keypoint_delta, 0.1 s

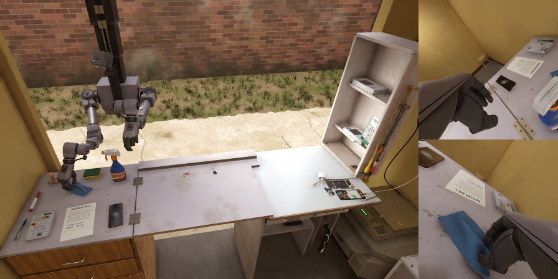R -802 1049 1035, -3 100 1, -12 0 -99, 24, tips 15 27 124, 22 66 125, 5 66 125, -11 40 66, -27 38 60. L -431 803 1091, 0 100 0, -1 0 100, 26, tips 15 -26 125, 22 -67 126, 5 -67 125, -11 -40 66, -27 -37 59. Base. Camera 1086, 0 57 82, 100 0 0

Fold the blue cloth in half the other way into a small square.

R500500503500500490502500508t500505500i500495500m500495500r500500500l500501500 L500500500500500504500500495t499499500i500500500m500500500r500500499l500500500 B500500500
